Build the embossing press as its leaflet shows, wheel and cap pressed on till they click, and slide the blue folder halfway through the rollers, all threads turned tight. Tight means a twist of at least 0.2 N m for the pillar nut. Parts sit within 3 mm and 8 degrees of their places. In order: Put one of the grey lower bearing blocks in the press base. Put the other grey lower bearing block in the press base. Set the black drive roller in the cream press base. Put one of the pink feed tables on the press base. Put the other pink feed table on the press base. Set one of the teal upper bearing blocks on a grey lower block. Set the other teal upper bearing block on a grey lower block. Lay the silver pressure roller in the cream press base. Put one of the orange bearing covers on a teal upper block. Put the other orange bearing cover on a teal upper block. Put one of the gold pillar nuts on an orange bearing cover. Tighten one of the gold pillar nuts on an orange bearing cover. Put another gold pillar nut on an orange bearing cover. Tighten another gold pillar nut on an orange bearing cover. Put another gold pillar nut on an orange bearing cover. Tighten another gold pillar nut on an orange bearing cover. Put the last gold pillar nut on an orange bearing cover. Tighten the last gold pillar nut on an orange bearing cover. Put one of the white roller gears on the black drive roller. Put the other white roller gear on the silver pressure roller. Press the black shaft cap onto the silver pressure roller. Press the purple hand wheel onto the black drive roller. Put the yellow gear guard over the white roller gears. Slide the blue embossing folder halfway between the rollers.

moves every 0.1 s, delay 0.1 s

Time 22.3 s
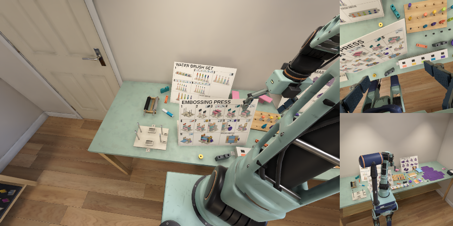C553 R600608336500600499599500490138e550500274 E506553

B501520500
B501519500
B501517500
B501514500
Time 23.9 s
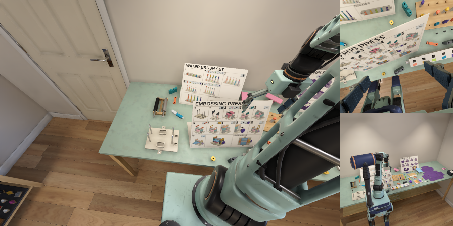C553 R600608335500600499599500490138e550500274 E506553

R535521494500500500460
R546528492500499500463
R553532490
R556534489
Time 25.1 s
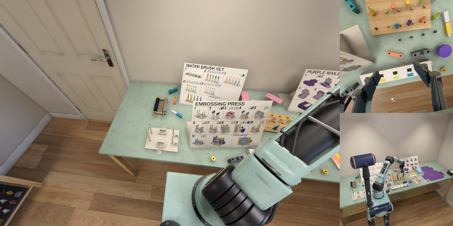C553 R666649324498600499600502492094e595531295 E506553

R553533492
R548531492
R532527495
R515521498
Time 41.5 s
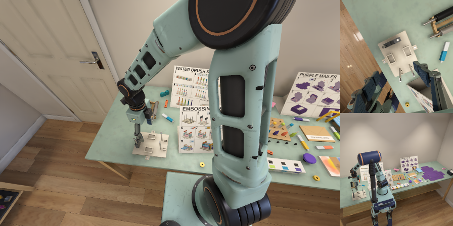C553 R474639327503600492532506594094e523508296 E506553

R567498485492520495500
R567500485491519494500
R566500485492519494500
R567500484492520493500
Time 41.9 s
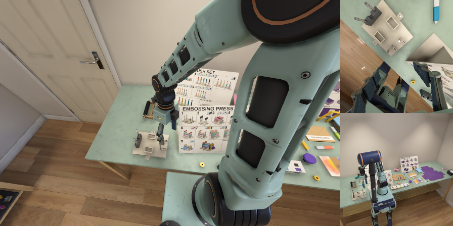C553 R506638320505598478562514577094e535503286 E506553

R567500484492519492500
R567500484493518491500
R567499485493518491500
R567500484493518490500
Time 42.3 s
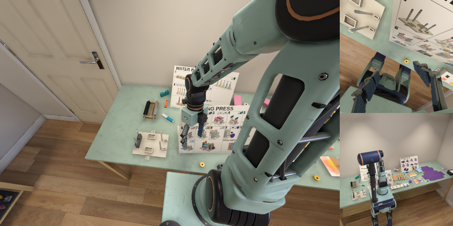C553 R535637313506594467582514555094e542502284 E506553

R566504485493518490500
R565509485493517489500
R561521486494516489500
R552535489495513490500
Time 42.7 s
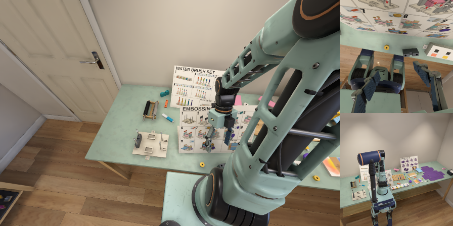C553 R563640307508589455595506530094e550506292 E506553

R533548492496507493500
R514554496499502496500
R504544496
R502529495
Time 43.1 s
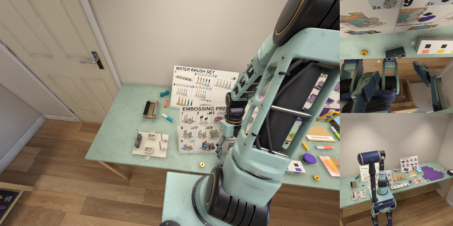C553 R575661303509586450598500519094e558519311 E506553

R501513496
hold
R500500500500500500500
hold
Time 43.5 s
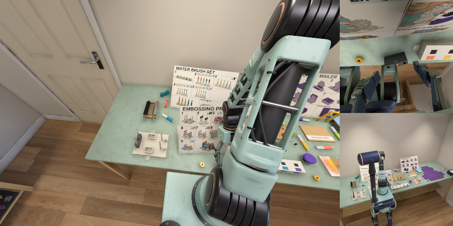C553 R575666302510587451598500520094e558521313 E506553

hold
R501507498
R501514495
R502519492
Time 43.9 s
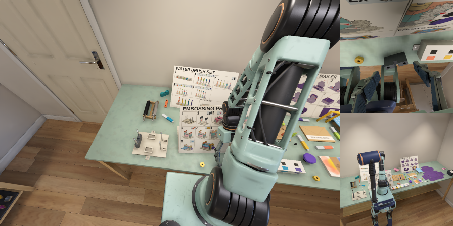C553 R575667302510586451598500520094e558522314 E506553

R502519490501499500500
R502516491
R501511493
R501506497500500500500
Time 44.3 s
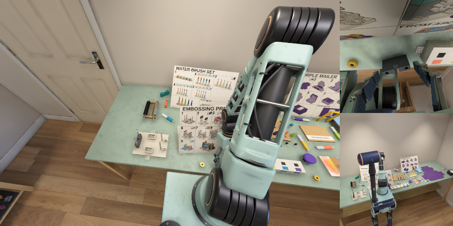C553 R576675298510587451598500521094e560528319 E506553

hold
hold
hold
R500500500500500500473
hold
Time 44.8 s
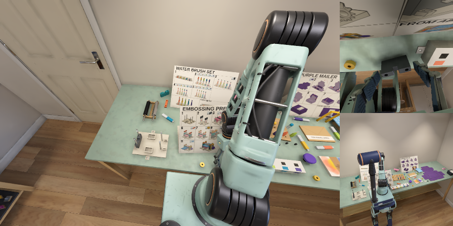C553 R576676297510587451598500521094e560529320 E506553

hold
hold
hold
hold
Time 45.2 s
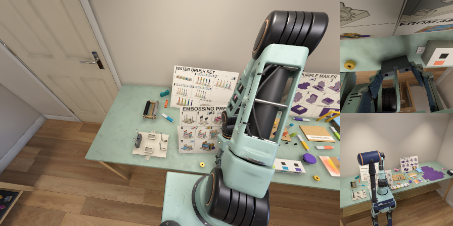C553 R576676297510587451598500521075e560529320 E506553

R500494500
R499485500
R496471501500499501500
R490458503501496501500
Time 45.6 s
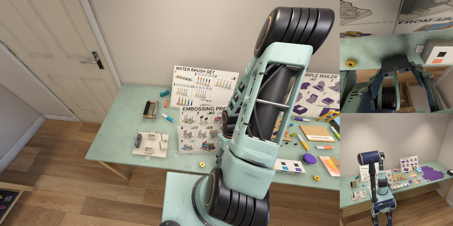C553 R576673298510587452598500521075e560526318 E506553

R478454508502491501500
R463458512502486502500
R453467516502481502500
R447476519503478503500
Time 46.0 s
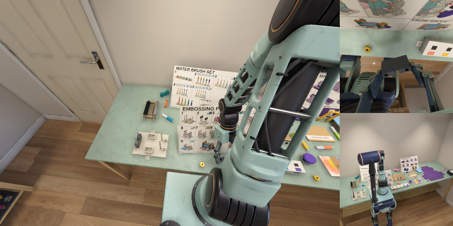C553 R565653302516589457593500537075e546508297 E506553

R443483520503477503500
R441487520502476502500
R441489521501476501500
R441490521501476500500
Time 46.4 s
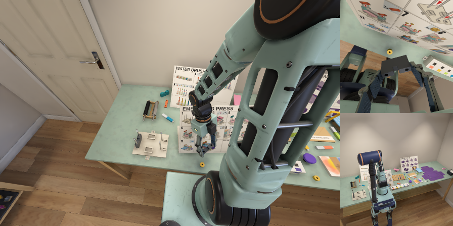C553 R543646309527591468577500564075e537505292 E506553

R441490521500475499500
R442490520499475498500
R442490520499476498500
R443490520498477497500
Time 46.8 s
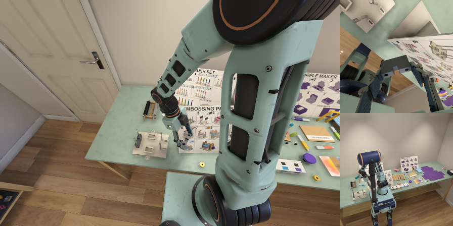C553 R515641319540590482544498590075e523508296 E506553

R448492518498479497500
R456495515498482497500
R471502510499487498500
R486511505500494499500
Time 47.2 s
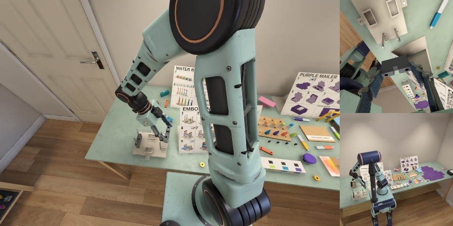C553 R495638326548587491518500598075e515513301 E506553

R497513502e496509510
R501506501500500500500
R501501500
hold
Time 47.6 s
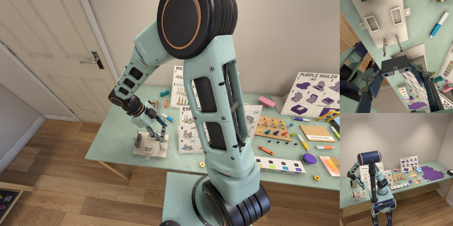C553 R491642327550587494512500599075e511517305 E506553

hold
R499500500
R497501500
R495501500
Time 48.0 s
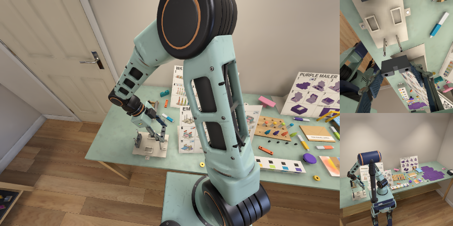C553 R491642327550587494512500599075e511517305 E506553

R494501501
R494501501
R495502501500499500500
R495502500
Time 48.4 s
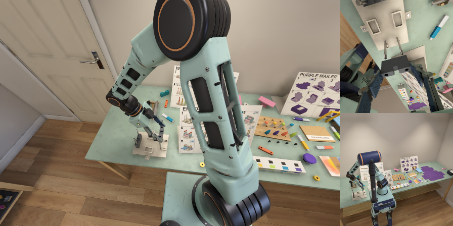C553 R489642327550587494512500599075e510518306 E506553

R496502500
R497502501
R499502501
R500503500
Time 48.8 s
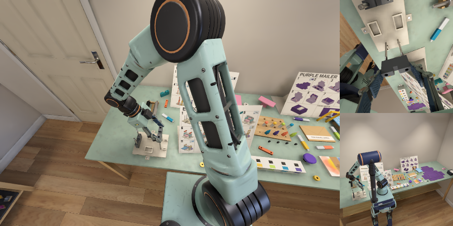C553 R487643328550587494511500599075e508520307 E506553

R500505500
R500505500
R500504500
R500502500500500501500
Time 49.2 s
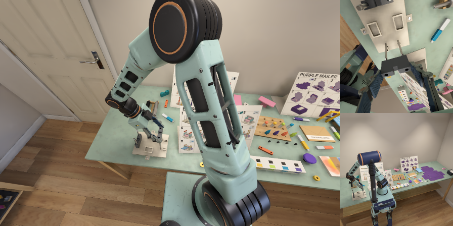C553 R487645328550587494511500599075e508521308 E506553

R500500500
hold
hold
R500505500
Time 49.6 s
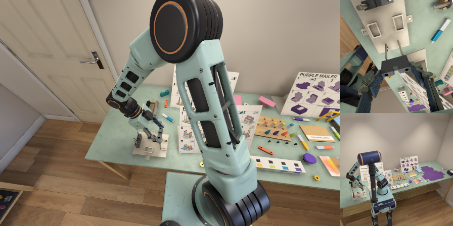C553 R487646328549587494511500599075e508520308 E506553

R500513500
R500521500
R500527500
R500530500
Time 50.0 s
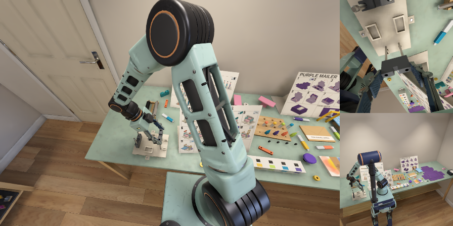C553 R487653328549587494512500599075e506523310 E506553

R500531500
R500530500
R500528500
R500523500
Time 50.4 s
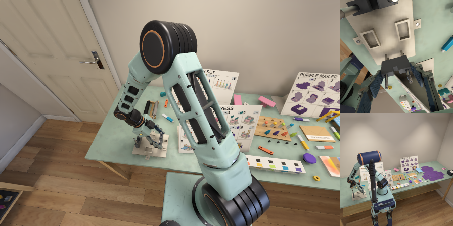C553 R487666328549587494512500599075e501532316 E506553

R500517500
R500510499
R500503500
R500500500
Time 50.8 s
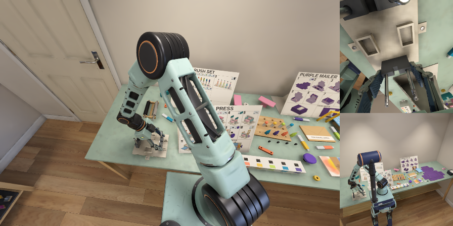C553 R487673328549587494511500599075e498537318 E506553

hold
R500500500500500499510
hold
hold
hold
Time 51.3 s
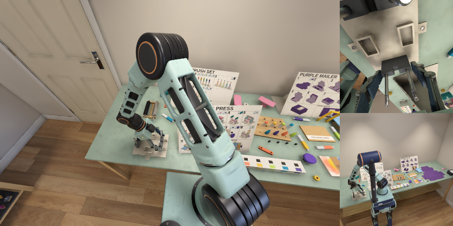C553 R487673328550587494511500599085e497538319 E506553

hold
hold
R500488500
R500474500
R499458500
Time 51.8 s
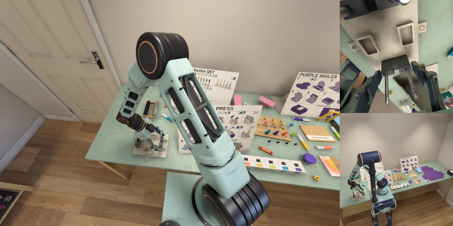C553 R487671327550587494511500599085e498536318 E506553

R497447501501502501500
R490442508503506502500
R481446515506511503500
R468459526510519505500
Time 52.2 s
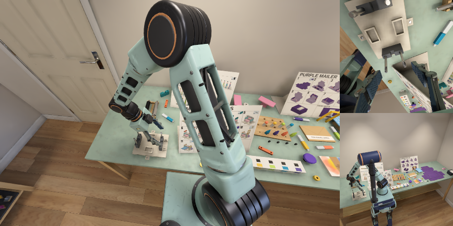C553 R484647330547588495517496598085e507520307 E506553

R458474535513526507500
R455488541513529508500
R457498542512530509500
R465501546512531510500
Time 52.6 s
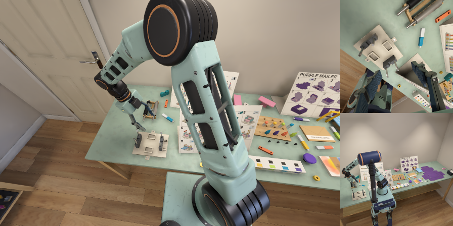C553 R469637343537593496549485586085e505522307 E506553

R473501549511531510500
R483501553510532510500
R491502556509532510500e505517520
R498504560508532511500
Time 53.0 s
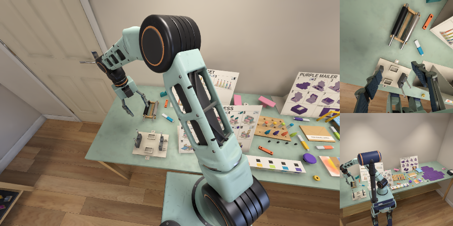C553 R457637363522598496584483551085e501529314 E506553

R504510561507531511500
R506525557505529510500
R506540550504525509500
R504553534502517506500
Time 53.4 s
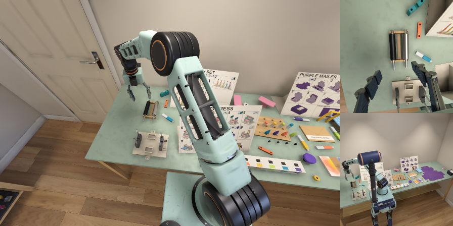C553 R457644391504600499600496501085e504545328 E506553

R502555518502509504500
R501546507502504502500
R500531502
R500516500
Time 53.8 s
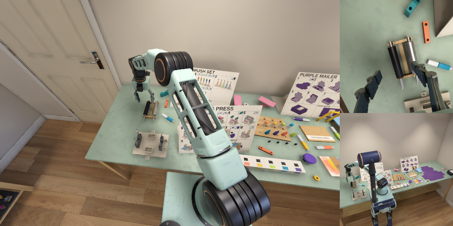C553 R458663398500600499599500489085e504555332 E506553

hold
hold
R500501500500500500460
R500501501500500500460
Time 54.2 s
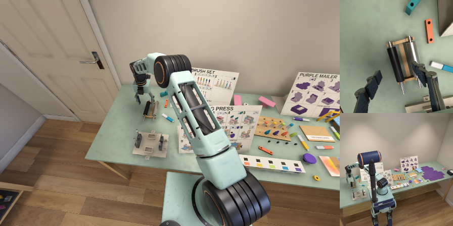C553 R458667398500600500599500489085e503557333 E506553

R500500500500500500460
R500500500500500500464
hold
hold
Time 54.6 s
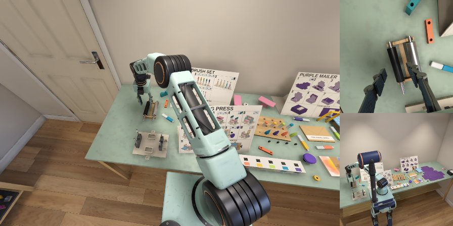C553 R458667398500600500599500489051e503557333 E506553

hold
hold
R500501500
R500507499
R499515498
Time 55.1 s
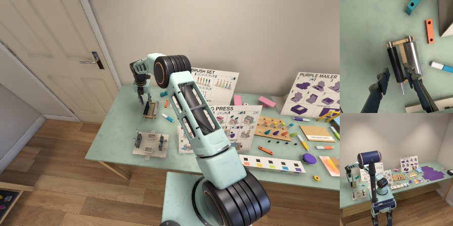C553 R458667398500600500599500489042e503558333 E506553

R499523498
R499525499
R499521500
R499514500
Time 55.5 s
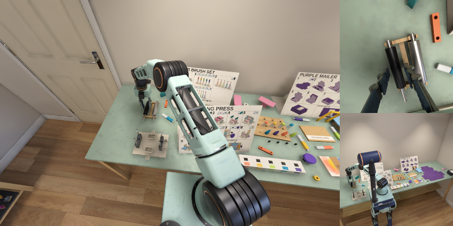C553 R458677397500600500599500489042e502563334 E506553

R500507500
hold
hold
R500500500
R500500500500500499479
